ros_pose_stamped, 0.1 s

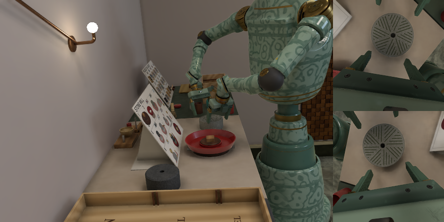R 331 -269 66, -1 42 -91, 100 -1 -1, 92. L 328 -126 65, 1 -42 -91, -100 0 -1, 92. Base. Camera 1060 1215 603, -31 -90 -30, -93 36 -10
right_pose: {position: {x: 0.3311, y: -0.2693, z: 0.0661}, orientation: {x: -0.694, y: -0.687, z: -0.150, w: 0.155}}
right_gripper: {position: 0.0920}
left_pose: {position: {x: 0.3281, y: -0.1260, z: 0.0653}, orientation: {x: 0.690, y: -0.692, z: 0.155, w: 0.145}}
left_gripper: {position: 0.0919}
base: {forward: 0.0000, left: 0.0000, turn_left: 0.000}

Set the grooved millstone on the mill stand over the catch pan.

right_pose: {position: {x: 0.3312, y: -0.2688, z: 0.0644}, orientation: {x: -0.694, y: -0.687, z: -0.149, w: 0.155}}
left_pose: {position: {x: 0.3285, y: -0.1258, z: 0.0636}, orientation: {x: 0.690, y: -0.691, z: 0.155, w: 0.145}}
